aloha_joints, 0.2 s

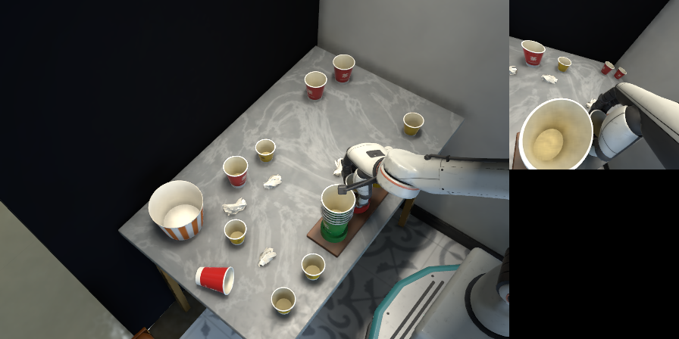R joints -14 -18 136 -55 52 66, 485 18 88, 3 4 -100, 77 -63 0, 49, tips 22 29 177, 34 99 178, 9 100 177, -14 58 89, -30 56 80. Torso joints 234. Base. Camera 178 628 1152, 42 -38 -82, -74 -67 -7
[-0.245, -0.308, 2.365, -0.953, 0.900, 1.156, 0.36, 0.022, 0.029, 0.177, 0.034, 0.099, 0.178, 0.009, 0.100, 0.177, -0.014, 0.058, 0.089, -0.030, 0.056, 0.080, 0.234, 0.000, 0.000, 0.000]

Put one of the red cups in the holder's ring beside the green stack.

[-0.247, -0.295, 2.389, -0.972, 0.866, 1.206, 0.33, 0.021, 0.032, 0.176, 0.034, 0.099, 0.178, 0.009, 0.099, 0.177, -0.014, 0.058, 0.089, -0.030, 0.056, 0.080, 0.235, 0.000, 0.000, 0.000]
